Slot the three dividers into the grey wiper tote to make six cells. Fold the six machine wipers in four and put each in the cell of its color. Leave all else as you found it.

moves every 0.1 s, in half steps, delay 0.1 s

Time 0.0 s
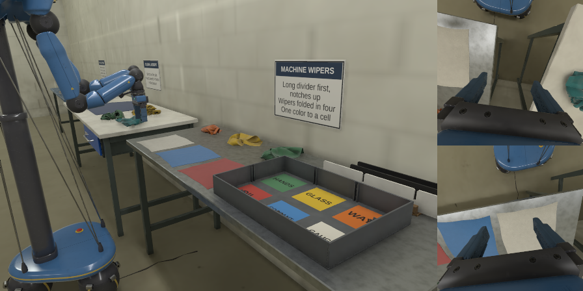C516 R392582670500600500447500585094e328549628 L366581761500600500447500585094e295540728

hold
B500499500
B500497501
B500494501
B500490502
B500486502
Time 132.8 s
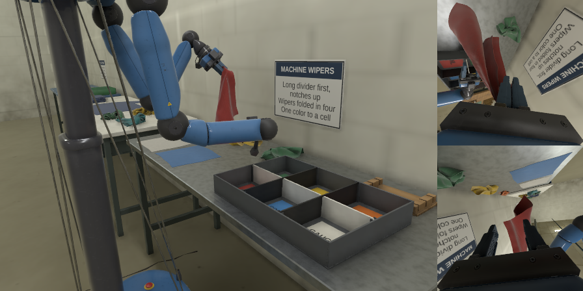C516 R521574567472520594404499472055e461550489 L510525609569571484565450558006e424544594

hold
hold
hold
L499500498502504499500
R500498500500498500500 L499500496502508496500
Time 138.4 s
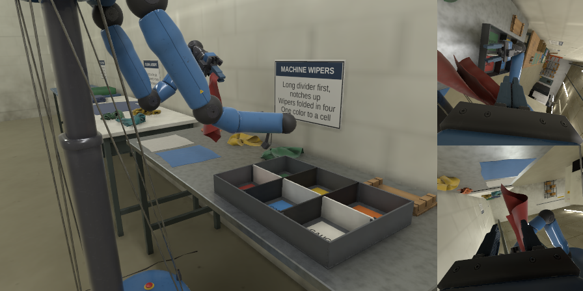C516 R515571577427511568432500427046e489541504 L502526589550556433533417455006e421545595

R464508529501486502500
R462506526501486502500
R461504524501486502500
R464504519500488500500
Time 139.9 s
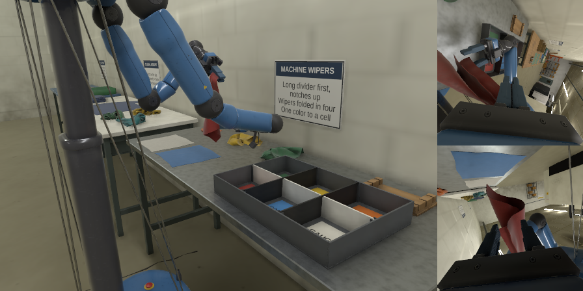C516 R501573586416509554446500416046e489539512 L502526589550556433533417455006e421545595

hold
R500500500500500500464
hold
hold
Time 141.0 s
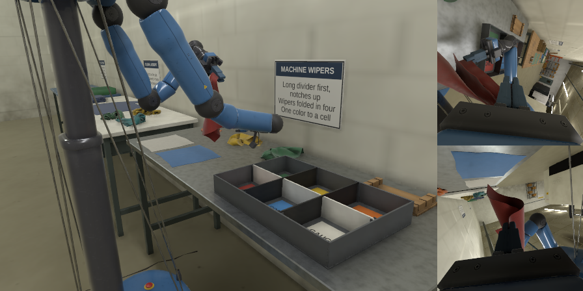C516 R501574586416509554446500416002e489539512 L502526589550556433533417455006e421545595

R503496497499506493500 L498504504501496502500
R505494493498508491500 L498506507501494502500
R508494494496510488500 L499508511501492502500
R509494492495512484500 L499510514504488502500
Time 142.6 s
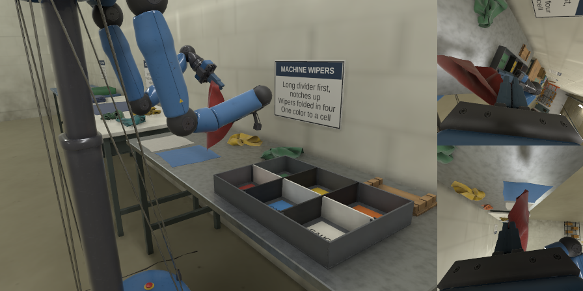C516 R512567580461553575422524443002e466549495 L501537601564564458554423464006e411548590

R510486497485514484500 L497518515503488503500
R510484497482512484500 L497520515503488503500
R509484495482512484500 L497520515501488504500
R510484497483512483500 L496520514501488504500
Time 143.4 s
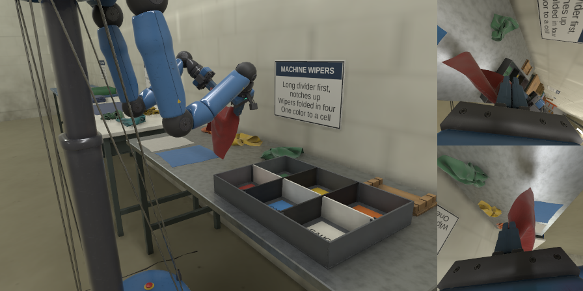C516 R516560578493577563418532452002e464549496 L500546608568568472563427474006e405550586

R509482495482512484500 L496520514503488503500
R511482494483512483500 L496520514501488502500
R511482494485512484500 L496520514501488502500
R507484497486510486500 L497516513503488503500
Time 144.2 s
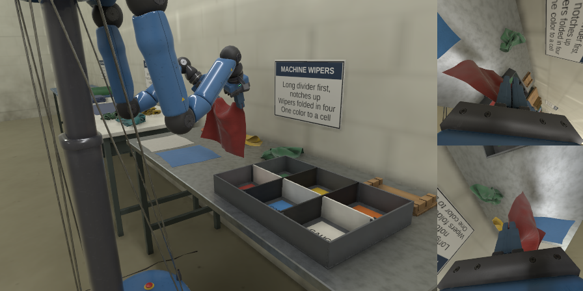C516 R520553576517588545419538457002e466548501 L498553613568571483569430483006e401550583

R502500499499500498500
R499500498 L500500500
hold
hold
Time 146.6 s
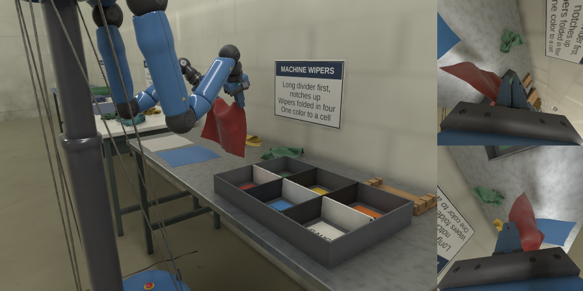C516 R520553576519588543419539457002e466548502 L498553613569571484569429483006e401550582

hold
R502500496
R505500493
R505500491 L501500502
R507500489
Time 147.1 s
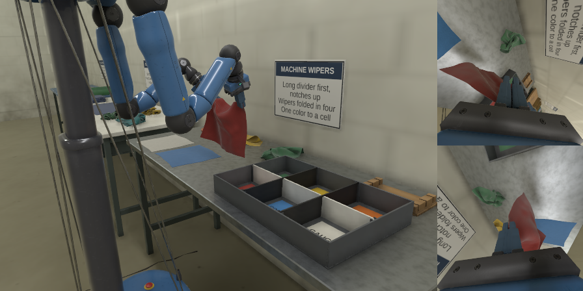C516 R521553575519588543419539457002e466548502 L498553613569571484569429483006e401550582

R507502489 L501498502
R505502491 L501498502
R505500491
R505500491 L501500502
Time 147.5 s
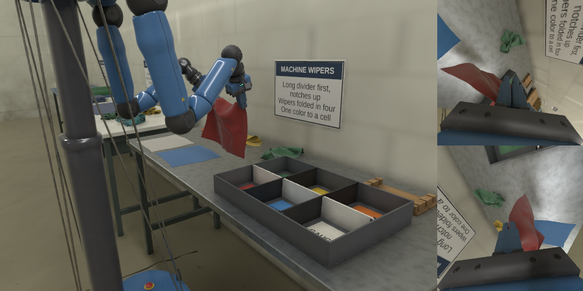C516 R522553572519588543419539457002e466548501 L499553614569571484569429483006e401550583

R507500489
R507500489
R505500491 L503500500
R505500491
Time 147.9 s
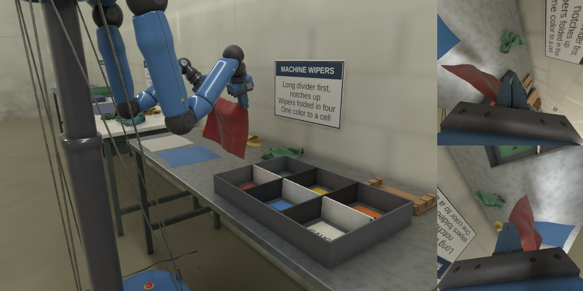C516 R524554570519588543419539457002e466549500 L499553614569571484569429483006e401550583

hold
hold
R500500500
hold
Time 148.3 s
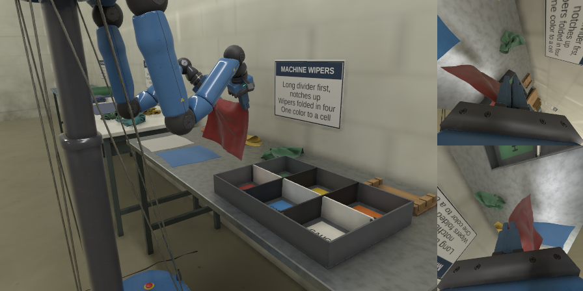C516 R524554569519588543419539457002e466549500 L499553614569571484569429483006e402550583

hold
hold
hold
hold
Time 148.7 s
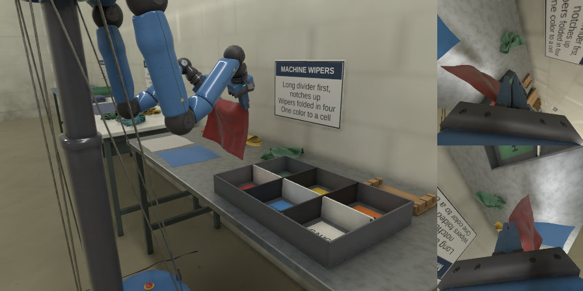C516 R524554569519588543419539457002e466549499 L499554614569571484569429483006e402550583

hold
hold
hold
hold
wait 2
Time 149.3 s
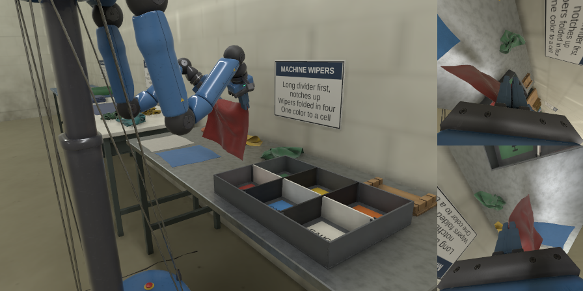C516 R524554569519588543419539457002e466549499 L499554614569571484569429483006e402550583

R506502501 L504502502
R513504503498500501500 L511506504
R518508506497500503500 L518510509
R523512507496500501500 L522514511
R530514509496500501500 L529518513500498503500
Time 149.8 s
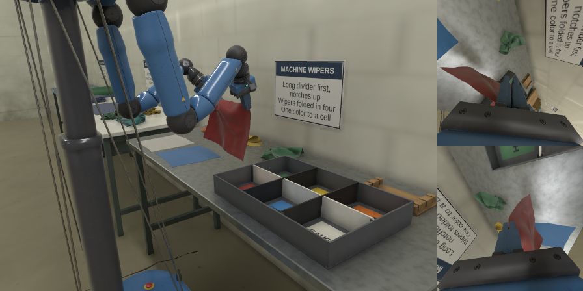C516 R527555570518589542418537456002e468548502 L502555615569571484569429483006e404550584

R534516511494500502500 L534518513
R537518511493500503500 L535520515
R537518511494500502500 L533522515
R530518509494500502500 L527522511
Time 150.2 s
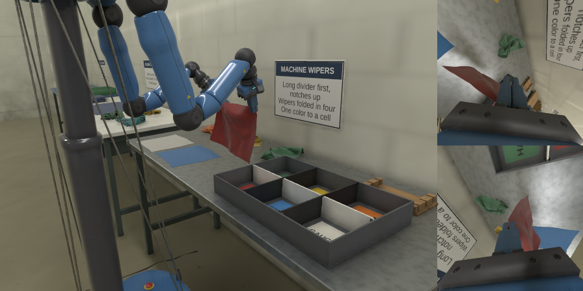C516 R535559572516591537418533454002e474546506 L509560619568572484570430484006e409549587

R518518503494500502500 L519520508500500503500
R502520496493500503500 L500522497
R484522487491500502500 L483524488501500504500
R472524481491500502500 L473524483501500504500
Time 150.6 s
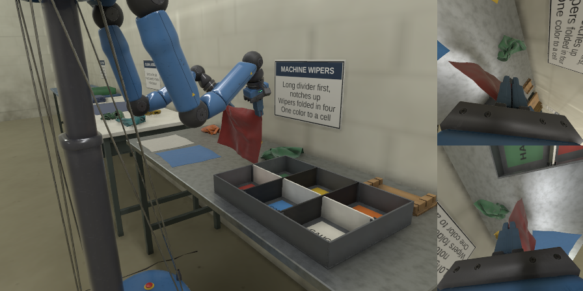C516 R538563573514593533417529452002e476545507 L513564620567573484571431484006e410549588

R468524480491500505500 L468524480501500504500
R468524480491500505500 L465526479
R469526481491500505500 L469526481500500503500
R471526483491500505500 L471526483500500503500
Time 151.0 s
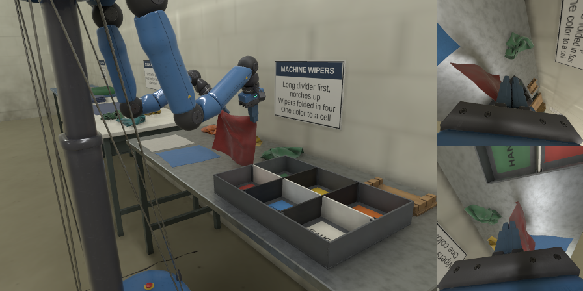C516 R531569568511596526416523450002e471547504 L505571615565575485573433483006e402550583

R469528481491500505500 L469526481
R469526481491500505500 L468528480501500502500
R469526481490500503500 L468526480
R469526481490500503500 L469526481500500503500
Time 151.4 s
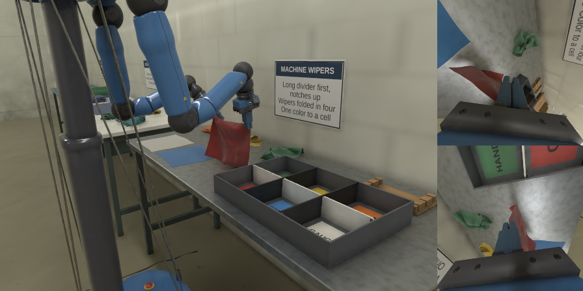C516 R524575564508598519416517449002e466548501 L498577611564576485574435483006e394551578

R468526480491500505500 L469526481500500503500
R471526480493500503500 L469528481
R472528481493500503500 L469528481501500502500
R471528483493500503500 L472528481501500504500
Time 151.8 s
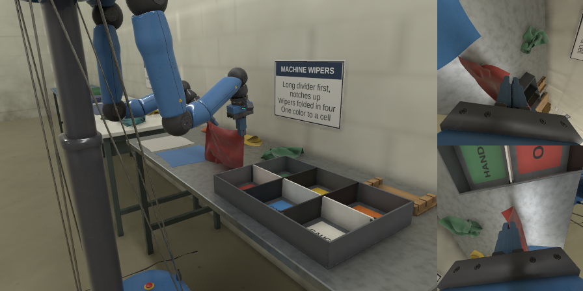C516 R518582560505599513415511448002e462549497 L491583607563576485574435483006e387550573

R469528481493500503500 L472528481
R472526481493500503500 L469528481
R471526483493500503500 L469528481501500502500
R469528481493500503500 L471528483
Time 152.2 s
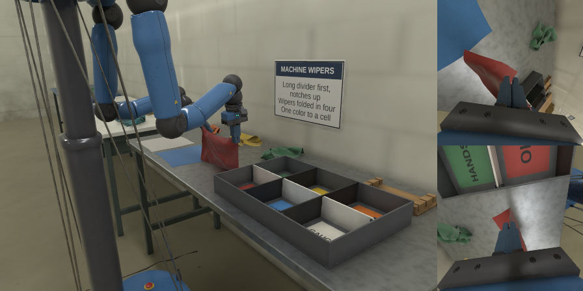C516 R511588556503600507415506447002e458550494 L485589603561578485576437483006e380549569

R471528480493500503500 L471526483500500503500
R475524485493500503500 L473524483
R480520488494500502500 L479520486
R484514490497500503500 L484514490501500502500
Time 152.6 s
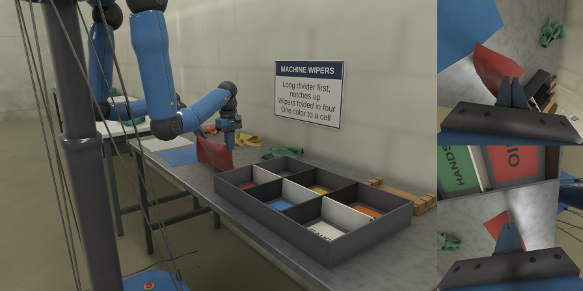C516 R505593552501600502415502447002e455551490 L479595599560578486577438483006e374548566

R489508493497500503500 L491510495
R495504497 L495506497
hold
hold
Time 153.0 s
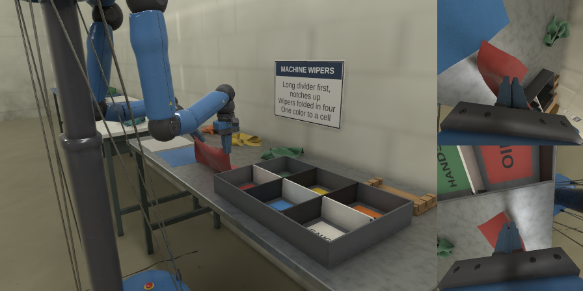C516 R503595551500600500415500447002e454551490 L477597598560579486577439482006e373547565

L500498500
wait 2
R500500500 L497504497498498501500
R500502500500498500500 L493508495
R500502500500496500500 L491512492500496500500
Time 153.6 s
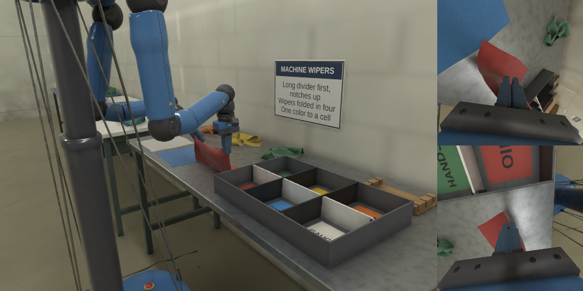C516 R503595551500600500415500447002e454551490 L477598597560579486577439483006e372547565

R500502500500496500500 L488514489501494502500
R500504503500496500500 L483518485501492502500
R500504503500494500500 L482522484501490502500
R501504502500492500500 L483524483500490503500
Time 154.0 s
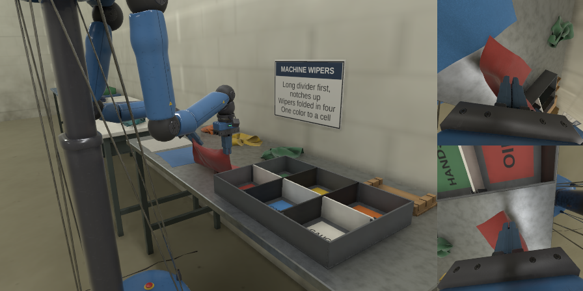C516 R503596551500600500417500444002e454551490 L474601595560580490578439486006e367545564

R501504502500494500500 L481524482500490503500
R501504502500494500500 L482524484501490502500
R501504502500494500500 L482524484500492500500
R504504505500492500500 L486520489498492501500
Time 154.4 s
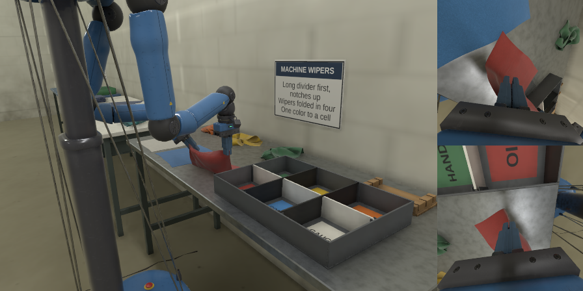C516 R504597552500600500420500440002e454551490 L470607591559580494580441492006e362544565

R508504509500492500500 L492516496500490503500
R514504517500490500500 L503512510500490503500
R519504523500488500500 L512508521500490503500
R520504528500486500500 L517504530500490503500
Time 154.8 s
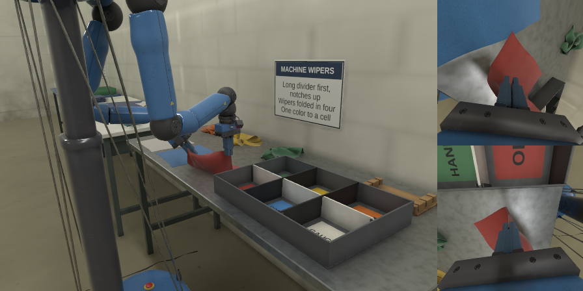C516 R506598554500600500425500434002e457550493 L469610591558581498581442498006e362544566

R520506528500486500500 L518504532500490503500
R520510525500488500500 L517506530501492502500
R519512523502490499500 L516508529501494502500
R517514525502492499500 L516510529500494500500
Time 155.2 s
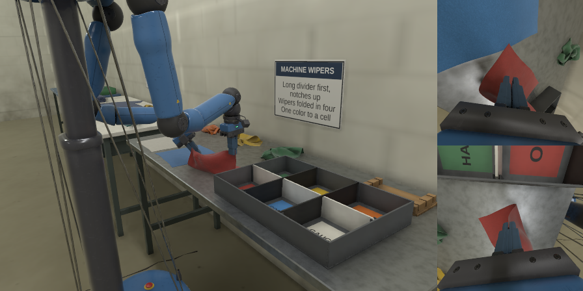C516 R510600560500600500431500427002e461549499 L473611598557582502582443503006e368546566

R517518525500494500500 L514512527500494500500
R517520525500492500500 L514512527500492500500
R516522523500492500500 L516512526500492500500
R515522521 L513514523
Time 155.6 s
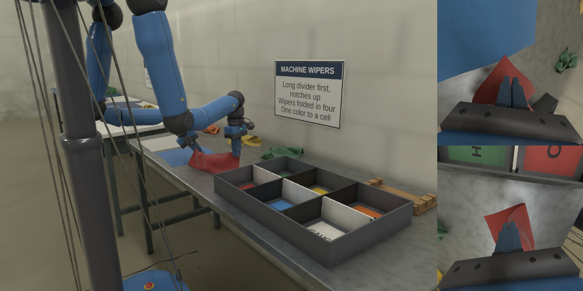C516 R514605566500600500436500424002e465548504 L476614604557582505582443508006e373548568

R514524517500496500500 L511514520500498500500
R511528514 L508514516500496500500
R511530514502498499500 L506514513
R510530515502498499500 L507514512500498500500
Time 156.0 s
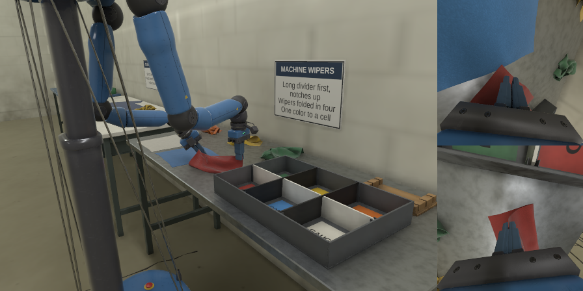C516 R517610569500600500437500422002e467547506 L478617608557582506582443510006e376548568

R509530514500496500500 L507514512500498500500
R509526511 L506512511500498500500
R508520509 L506510511500498500500
R505514506 L503508507500498500500
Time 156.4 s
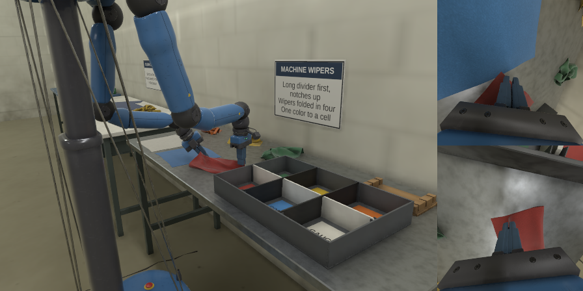C516 R519617572500600500439500421002e471545511 L480620611557582507581443511006e380549570

R502510506500498500500 L501504504
L501502502
R500500500
hold
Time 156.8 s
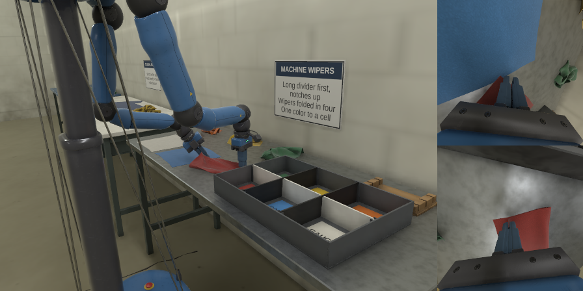C516 R520619573500600500440500420002e471545512 L481622612557582507581443511006e381549570

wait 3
R500500500500500500524 L497500500500500500518
hold
L500500500
hold
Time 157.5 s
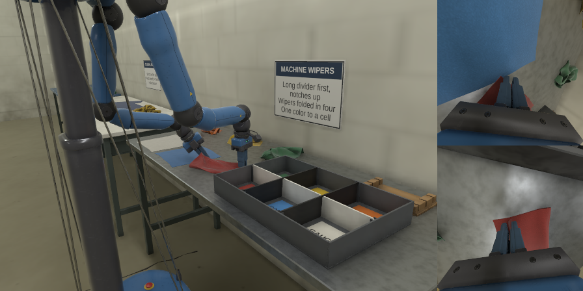C516 R520619573500600500440500420023e471545512 L480622612557582507581443511006e381549570

hold
hold
hold
hold
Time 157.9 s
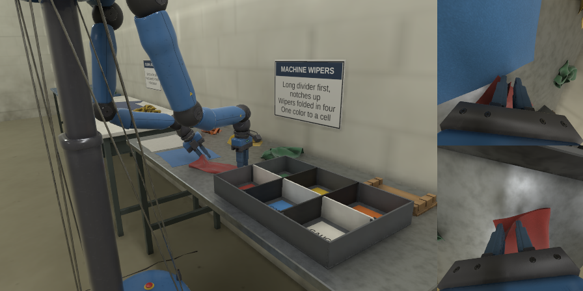C516 R520619573500600500440500420026e471545512 L481621612557582508581442511023e381549570

hold
hold
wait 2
R504498505 L497502505
R509494511 L497498515
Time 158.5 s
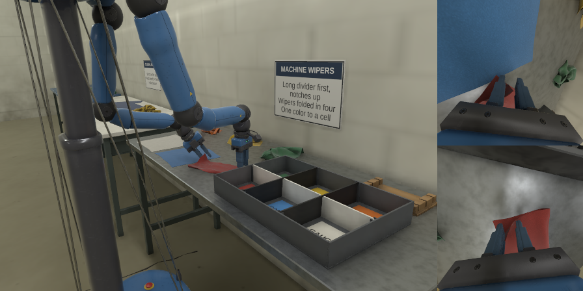C516 R520619573500600500440500420026e471545512 L481621612557582507581442511024e381549570

R515492516 L499492527
R518488516500502500500 L497486531498498501500
R516480500500510500500 L490474529497496503500
R512470483500520500500 L480466524495492504500
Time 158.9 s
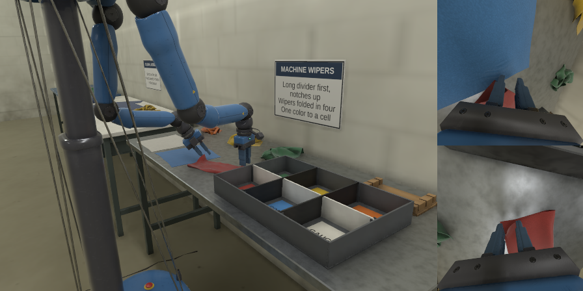C516 R524616576500600500437500422026e474543514 L479618619556583507582444513024e383550570

R508466468500526500500 L473462514494490502500
R504462461500528500500 L469458510494490502500
R503462456500528500500 L469458510493490503500
R506462459500528500500 L469460510494488505500
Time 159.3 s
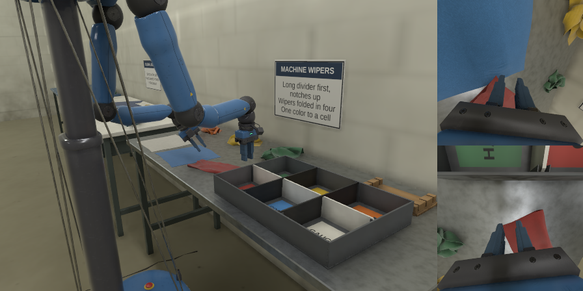C516 R525608568500600500422500437026e471546508 L473609621554584507581446522024e381549566

R507464461500530500500 L470460511494488505500
R504466461500530500500 L472460510493490503500
R504468466500524500500 L476464509493490503500
R504474471497520500500 L479472506494492502500
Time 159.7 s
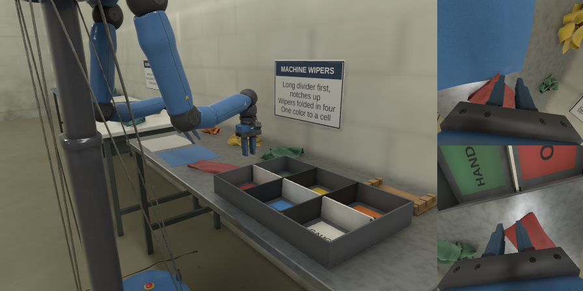C516 R526601560500600501412500453026e469547504 L467601623551586507581450531024e380548564

R502480477497516500500 L484478505497494503500
R500488484500510500500 L490484503497496503500
R501494492 L494492502
R502498499500502500500 L498498501
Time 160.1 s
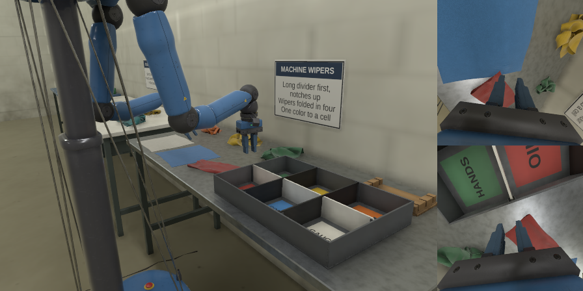C516 R526597556500600500407500463026e468548502 L464596624549587506580452536024e380548563

hold
hold
R494502505500504500528
R488506510500510500500
